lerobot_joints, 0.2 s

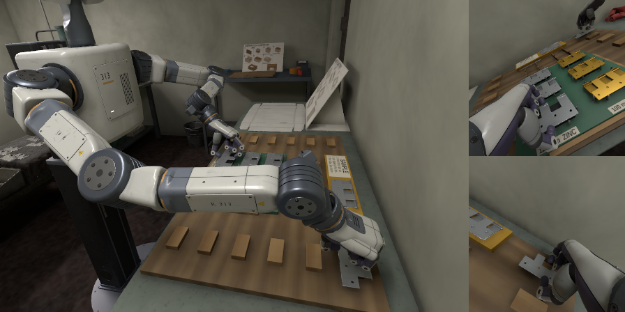R joints 65 26 -39 40 60 -58 0, 777 -300 885, -2 24 -97, 100 6 -1, 16, tips 17 25 107, 17 69 108, 6 43 74, -10 40 66, -22 39 60. L joints 68 46 -92 134 25 -72 96, 442 66 885, 4 -27 -96, -100 6 -6, 31, tips 16 -16 110, 16 -78 110, 7 -44 63, -10 -43 56, -22 -42 51. Torso joints 678. Base. Camera 669 -704 1296, -23 86 -45, 97 22 -6
{"right_j1.pos": 64.7, "right_j2.pos": 26.2, "right_j3.pos": -39.3, "right_j4.pos": 40.4, "right_j5.pos": 60.3, "right_j6.pos": -58.4, "right_j7.pos": -0.1, "right_grip.pos": 17, "right_thumb_x.pos": 17.1, "right_thumb_y.pos": 24.8, "right_thumb_z.pos": 106.6, "right_index_x.pos": 17.3, "right_index_y.pos": 68.9, "right_index_z.pos": 107.6, "right_middle_x.pos": 6.3, "right_middle_y.pos": 43.3, "right_middle_z.pos": 74.3, "right_ring_x.pos": -10.0, "right_ring_y.pos": 40.4, "right_ring_z.pos": 65.8, "right_little_x.pos": -21.6, "right_little_y.pos": 39.3, "right_little_z.pos": 59.7, "left_j1.pos": 67.6, "left_j2.pos": 46.5, "left_j3.pos": -91.7, "left_j4.pos": 133.6, "left_j5.pos": 25.4, "left_j6.pos": -72.3, "left_j7.pos": 96.5, "left_grip.pos": 32, "left_thumb_x.pos": 15.6, "left_thumb_y.pos": -15.6, "left_thumb_z.pos": 109.7, "left_index_x.pos": 16.0, "left_index_y.pos": -78.0, "left_index_z.pos": 110.5, "left_middle_x.pos": 6.7, "left_middle_y.pos": -44.4, "left_middle_z.pos": 63.2, "left_ring_x.pos": -10.4, "left_ring_y.pos": -42.6, "left_ring_z.pos": 56.5, "left_little_x.pos": -21.9, "left_little_y.pos": -41.7, "left_little_z.pos": 51.3, "t1.pos": 677.6, "forward.pos": 0.0, "left.pos": 0.0, "turn_left.pos": 0.0}

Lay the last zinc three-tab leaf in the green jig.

{"right_j1.pos": 64.6, "right_j2.pos": 26.2, "right_j3.pos": -39.3, "right_j4.pos": 40.5, "right_j5.pos": 60.3, "right_j6.pos": -58.5, "right_j7.pos": -0.1, "right_grip.pos": 17, "right_thumb_x.pos": 17.1, "right_thumb_y.pos": 24.6, "right_thumb_z.pos": 106.6, "right_index_x.pos": 17.2, "right_index_y.pos": 68.8, "right_index_z.pos": 107.5, "right_middle_x.pos": 6.3, "right_middle_y.pos": 43.3, "right_middle_z.pos": 74.4, "right_ring_x.pos": -10.1, "right_ring_y.pos": 40.2, "right_ring_z.pos": 65.0, "right_little_x.pos": -21.4, "right_little_y.pos": 39.3, "right_little_z.pos": 59.8, "left_j1.pos": 66.6, "left_j2.pos": 46.6, "left_j3.pos": -92.1, "left_j4.pos": 133.2, "left_j5.pos": 23.9, "left_j6.pos": -71.6, "left_j7.pos": 96.7, "left_grip.pos": 16, "left_thumb_x.pos": 15.7, "left_thumb_y.pos": -20.5, "left_thumb_z.pos": 108.8, "left_index_x.pos": 16.6, "left_index_y.pos": -73.0, "left_index_z.pos": 109.4, "left_middle_x.pos": 6.7, "left_middle_y.pos": -44.4, "left_middle_z.pos": 63.8, "left_ring_x.pos": -10.6, "left_ring_y.pos": -42.8, "left_ring_z.pos": 56.3, "left_little_x.pos": -21.5, "left_little_y.pos": -41.7, "left_little_z.pos": 51.3, "t1.pos": 677.6, "forward.pos": 0.0, "left.pos": 0.2, "turn_left.pos": 0.0}
